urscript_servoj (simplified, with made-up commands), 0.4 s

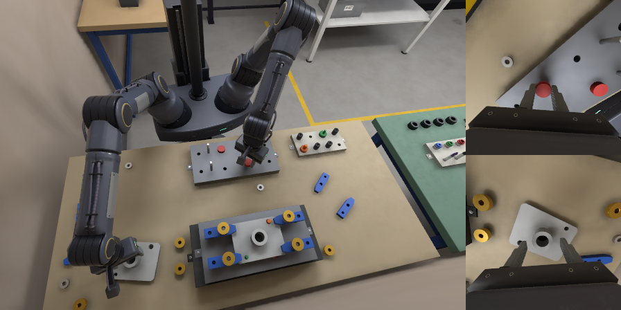R joints 6 51 -21 50 -3 74 -26, 611 -390 64, 0 0 -100, 14 -99 0, 68. L joints -20 31 3 108 -26 52 -13, 412 82 60, 0 0 -100, -81 -59 0, 31. Torso joints 512. Base. Camera 769 -155 833, -45 21 -87, 34 94 6
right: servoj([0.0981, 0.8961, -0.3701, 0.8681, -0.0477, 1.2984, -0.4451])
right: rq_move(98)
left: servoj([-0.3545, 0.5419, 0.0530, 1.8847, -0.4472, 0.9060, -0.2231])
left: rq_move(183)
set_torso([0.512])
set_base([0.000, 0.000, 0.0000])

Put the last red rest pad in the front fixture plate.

left: servoj([-0.3523, 0.5580, 0.0471, 1.8946, -0.4563, 0.8799, -0.2161])
left: rq_move(255)
set_base([0.000, 0.000, 0.0005])
